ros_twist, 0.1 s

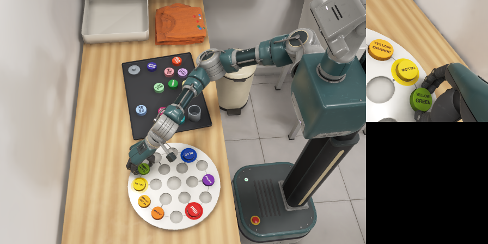R 629 19 30, 1 0 -100, 95 30 1, 40, tips 15 19 124, 24 75 126, 6 73 125, -10 43 56, -22 42 51. Base. Camera 532 599 1232, -5 -54 -84, -99 11 -1

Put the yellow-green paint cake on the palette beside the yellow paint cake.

twist: {linear: {x: 0.000, y: -0.001, z: 0.038}, angular: {x: 0.00, y: 0.00, z: 0.00}}
gripper: {position: 0.046}
thumb: {thumb_x: 0.000, thumb_y: -0.010, thumb_z: 0.000}
index: {index_x: 0.000, index_y: 0.000, index_z: 0.000}
middle: {middle_x: 0.000, middle_y: 0.000, middle_z: 0.000}
ring: {ring_x: 0.000, ring_y: 0.000, ring_z: 0.000}
little: {little_x: 0.000, little_y: 0.000, little_z: 0.000}
cmd_vel: {linear: {x: 0.000, y: 0.000}, angular: {z: 0.00}}
